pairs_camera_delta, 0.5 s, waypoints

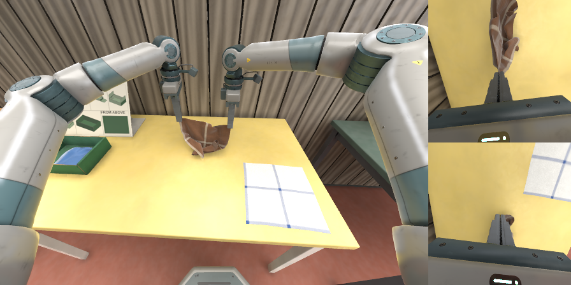R 71 -79 633, 1 75 66, -10 66 -75, 2. L -155 -107 632, 0 75 67, 4 67 -74, 2. Base. Head 0 41. Camera 506, 0 -75 -66

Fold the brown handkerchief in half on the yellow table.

R: position x=+14 y=-59 z=-23 rotation rx=-0.2 ry=-2.2 rz=-1.9 grip=+2 | L: position x=+7 y=-46 z=-20 rotation rx=+0.0 ry=+0.7 rz=+0.5 grip=+1 | base forward=+0 left=+0 turn_left=+0.0 | head pan=-0.2 tilt=+0.0
